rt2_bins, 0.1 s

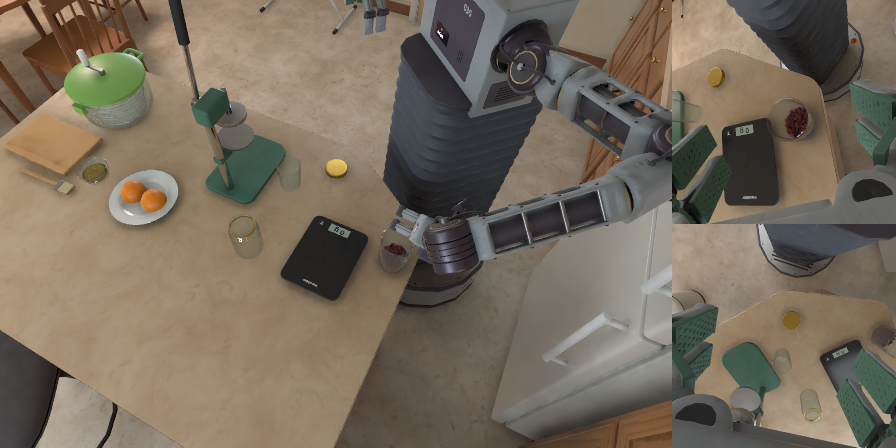R 352 -13 459, 0 0 -100, 0 100 0, 112. L 384 463 269, -22 -59 -78, -76 61 -24, 112. Camera 719 865 1056, -17 -51 -84, -95 32 0

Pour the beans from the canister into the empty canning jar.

0 128 128 128 128 128 128 0 129 131 118 122 134 137 0
